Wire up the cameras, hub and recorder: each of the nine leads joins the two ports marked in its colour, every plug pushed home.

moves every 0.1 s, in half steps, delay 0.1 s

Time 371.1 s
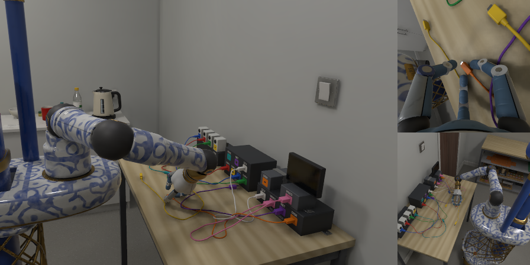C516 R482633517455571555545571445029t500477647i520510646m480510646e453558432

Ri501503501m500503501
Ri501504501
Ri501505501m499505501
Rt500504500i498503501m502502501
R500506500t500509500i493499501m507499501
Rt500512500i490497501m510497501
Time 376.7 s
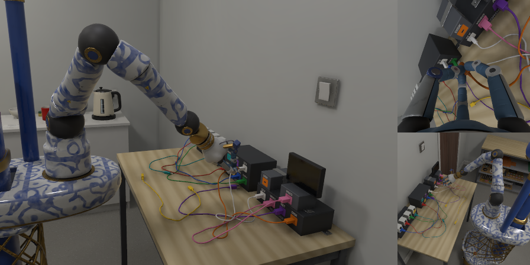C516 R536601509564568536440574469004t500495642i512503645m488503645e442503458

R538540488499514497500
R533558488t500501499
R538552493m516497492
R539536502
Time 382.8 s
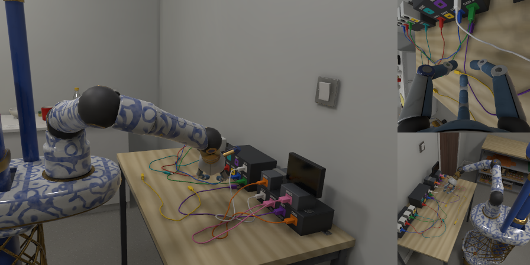C516 R517612518507570571495571430029t500478646i519511646m481511647e448541432

R451520533499430502500
R465534524499448502500e548542534
R481548515499468502500
R490544506
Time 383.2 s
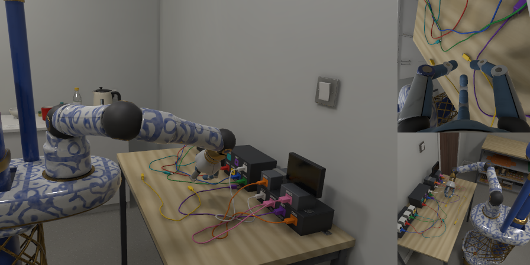C516 R506618524472571565529570435029t500478646i519511646m481511647e459550439

R495532504500496500500
R500516500
hold
R500500500
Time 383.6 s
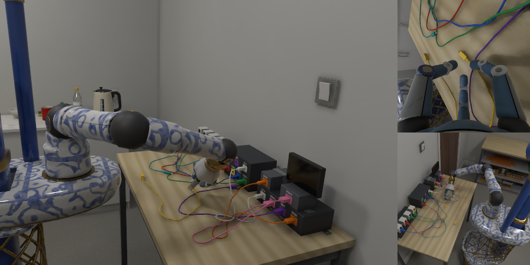C516 R504625525468571563533571437029t500478646i519511646m481511647e461554441

hold
R499500502
R493506514
R487512529500498500500
R482520543
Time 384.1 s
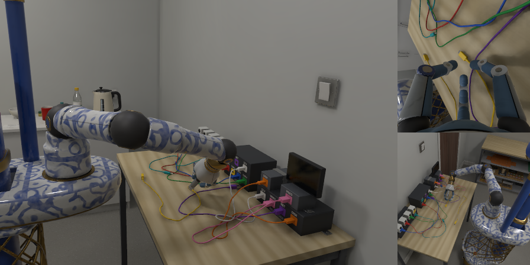C516 R504625526468571563533571437029t500478646i519511646m481511647e462554441

R481526544500498500500e513514514
R486528531e512522511
R492526516
R497518505
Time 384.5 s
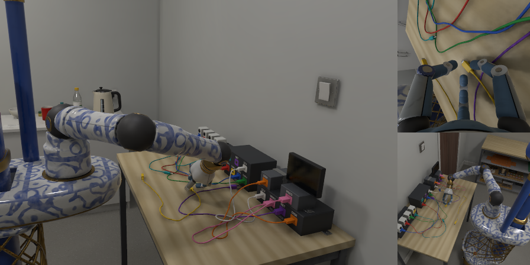C516 R500632535467571562533571438029t500478646i519511646m481511647e465558445

R500510500
R500506500
Ri501502501m500503500
Ri501503501
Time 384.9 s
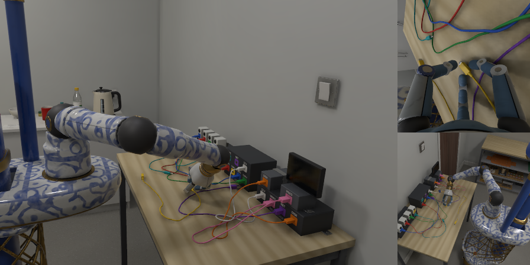C516 R500633535467571562533571438027t500478646i519509646m481509646e465558445

Ri501504501
Rt500502500i499502501m502502501
R498504499t500508500i494499501m507499501
R496506500500502500500t500512500i491497501m510497501
R497508501t500502499i497500499m504501499
Rt500506497i491497496m509497496
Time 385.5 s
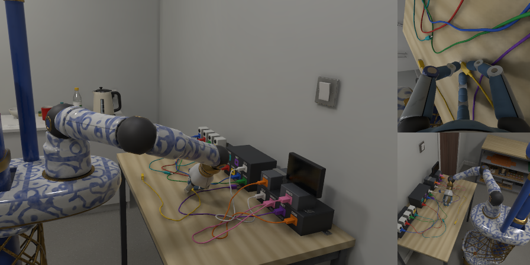C516 R499634535468571563533571437013t500486647i514505646m486505646e465558444

Rt500508495i487495493m513496493
R500504500t500511495i484494492m515494492
hold
hold
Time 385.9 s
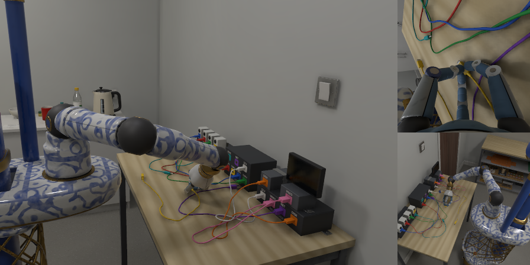C516 R499635535467571563533571437005t500494642i512502644m488502644e465559444

R500496500t500502499i486497493m515497493
R500490500
R500476500
R500464500
